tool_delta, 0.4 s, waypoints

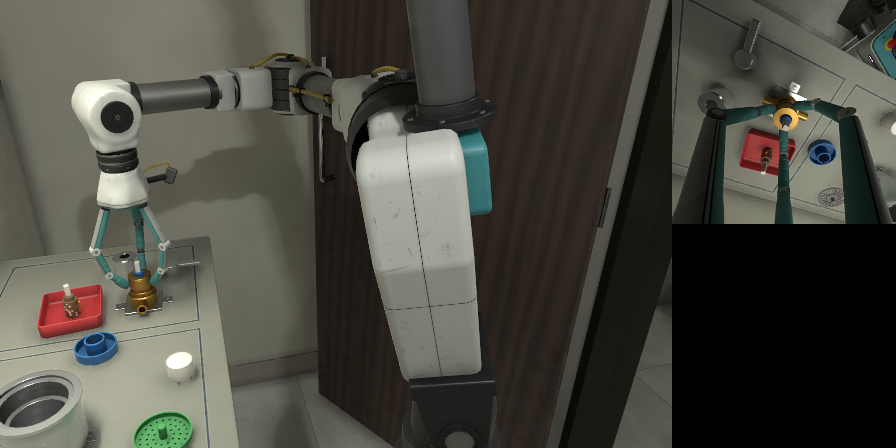R -342 494 805, 0 100 0, 17 1 -99, 34, tips 0 -21 199, 23 9 200, -22 12 199. Base. Camera 548, 0 44 90, 100 0 0

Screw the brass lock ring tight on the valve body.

R499500500500500508485t500501500i492502498m505494499 B500500500
